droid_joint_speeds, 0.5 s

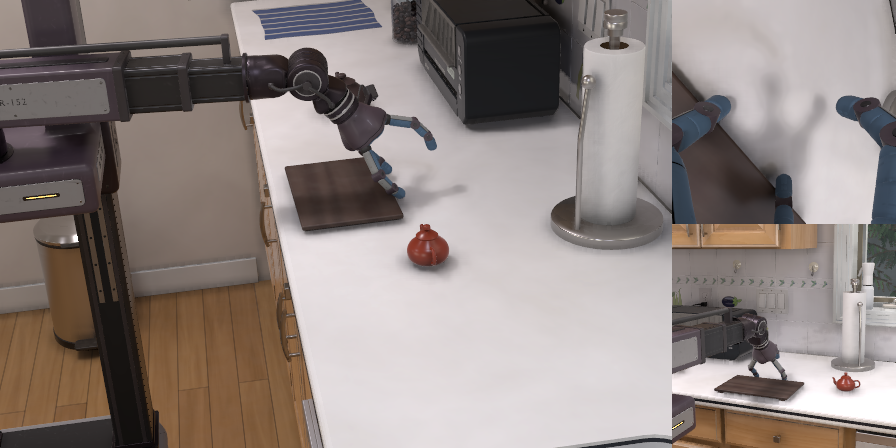R joints -83 83 72 7 -51 48, 123 748 40, -2 64 -77, 86 41 32, 104, tips 0 -60 147, 51 30 147, -52 30 147. Torso joints 663. Camera 1901 429 819, -89 10 -44, 14 99 -6

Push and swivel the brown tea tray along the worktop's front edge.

[-0.01, -0.001, -0.001, -0.01, 0.01, 0.01, 0.27, 0.000, 0.000, 0.000, 0.000, 0.000, 0.000, 0.002, 0.000, -0.002, 0.001]
